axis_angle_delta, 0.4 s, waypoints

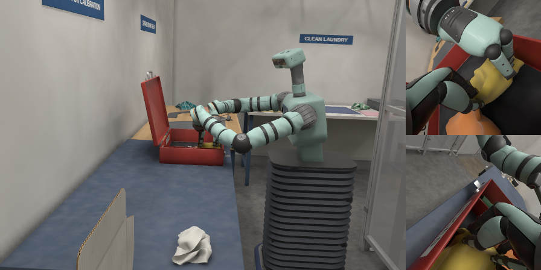R 478 56 48, 0 -1 -100, -5 100 0, 0, tips 11 27 105, 18 38 104, 3 41 105. L 556 61 47, 0 -1 -100, -5 100 -1, 0, tips 13 -29 105, 17 -42 105, 4 -41 105. Base. Camera 420 1895 528, 7 -97 -23, -100 -8 4

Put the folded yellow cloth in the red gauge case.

right position: -0.1 1.6 -1.3; rotation: 0.63 -0.70 -0.33 0.3; thumb: 0.3 1.3 -0.4; index: -0.1 -0.6 -0.3; middle: 0.1 -0.3 -0.1
left position: -0.1 1.6 -1.2; rotation: 0.92 0.35 -0.17 0.3; gripper: 0.0; thumb: 0.1 -1.4 -0.4; index: 0.0 0.8 -0.3; middle: 0.0 0.4 -0.2
base: 0.0 -0.1 0.0
